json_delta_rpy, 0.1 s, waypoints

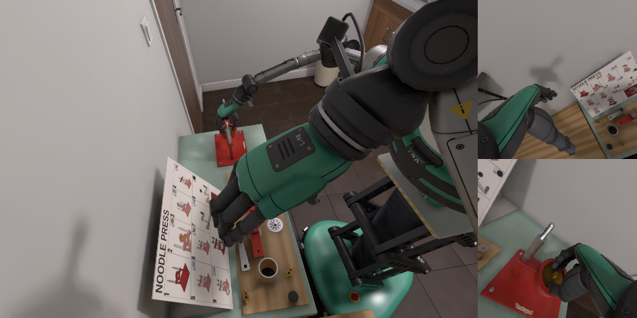R 528 -499 132, 3 2 -100, 100 -4 3, 26, tips 15 25 124, 24 65 125, 6 66 125, -10 41 63, -22 39 57. L 512 155 562, 0 0 -100, -100 0 0, 96, tips 15 12 123, 21 -106 124, 4 -106 125, -13 -107 122, -28 -104 102. Base. Camera 553 306 837, -4 -66 -75, -98 17 -9

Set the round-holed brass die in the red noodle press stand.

{"right": {"position": {"x": -0.1, "y": -0.1, "z": 21.9}, "rotation": {"roll": 0.0, "pitch": -0.1, "yaw": 0.0}, "grip": 0.26, "thumb": {"thumb_x": 0.0, "thumb_y": 1.5, "thumb_z": 0.9}, "index": {"index_x": 0.4, "index_y": 0.6, "index_z": 0.5}, "middle": {"middle_x": 0.0, "middle_y": -0.1, "middle_z": 0.0}, "ring": {"ring_x": 0.0, "ring_y": -0.1, "ring_z": 2.1}, "little": {"little_x": 0.2, "little_y": 0.2, "little_z": 1.4}}, "left": {"position": {"x": -0.4, "y": 0.0, "z": 0.2}, "rotation": {"roll": -0.2, "pitch": 0.0, "yaw": 0.0}}, "base": {"forward": 0.1, "left": 0.2, "turn_left": 0.0}}
